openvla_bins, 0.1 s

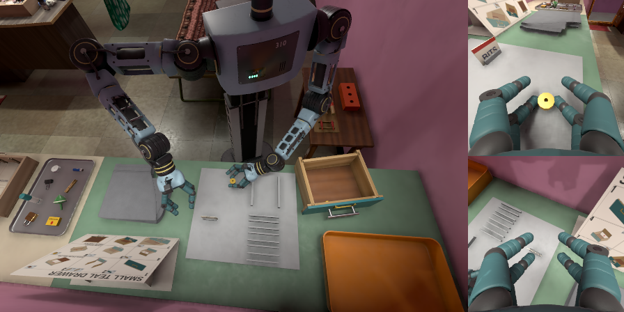R -171 166 700, 28 88 38, -92 36 -13, 36, tips 18 -26 131, 19 26 131, -19 26 131, -19 -26 131. L -10 111 975, -84 39 38, -18 -86 47, 46, tips 19 31 131, 19 -31 131, -19 -19 134, -19 19 134. Base. Camera 947, -6 -47 -88

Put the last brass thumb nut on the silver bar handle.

137 127 129 131 118 118 48 128 128 128 128 128 128 128 128 128 128 128 128 127 121 115 128 128 128 105 128 128 128 128 128 128 128 128 128 128 128 128 128 128 128
